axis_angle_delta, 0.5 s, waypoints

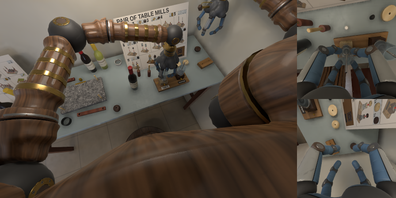R 650 -649 1099, 0 1 -100, 58 -81 -1, 63, tips 0 -41 179, 41 0 179, 0 41 178, -41 0 179. L 484 -283 989, 0 1 -100, 61 -79 -1, 45, tips 0 32 179, 32 0 179, 0 -33 179, -32 0 179. Base. Camera 92 -25 1623, 36 -13 -92, -34 -94 0

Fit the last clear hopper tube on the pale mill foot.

right position: 0.0 0.0 -0.1; gripper: 6.2; thumb: 0.0 0.0 0.0; index: 0.0 0.0 0.0; middle: 0.1 0.0 0.0; ring: 0.0 0.0 0.0
left position: 0.0 0.0 0.1; rotation: -0.01 0.01 -1.00 26.8; gripper: 3.0; thumb: 0.0 -0.9 -0.4; index: -1.2 0.0 -0.5; middle: 0.0 1.4 -0.6; ring: 1.2 0.0 -0.5
base: 0.0 0.0 0.0
